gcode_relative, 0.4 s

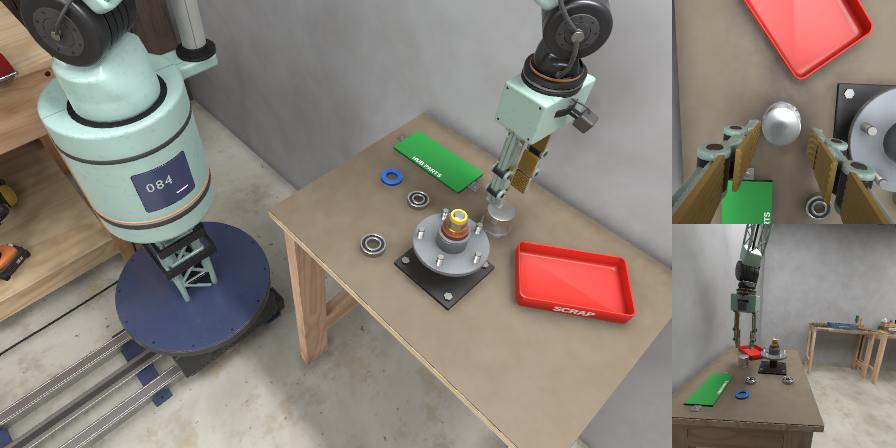R 676 467 123, 1 0 -100, -8 -100 -1, 57. Base. Camera 947 -194 805, -48 40 -78, 65 76 0

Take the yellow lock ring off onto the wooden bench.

G91 G1 X-0.5 Y-44.9 Z70.1 A0.0 B0.1 C-18.0 S54.4
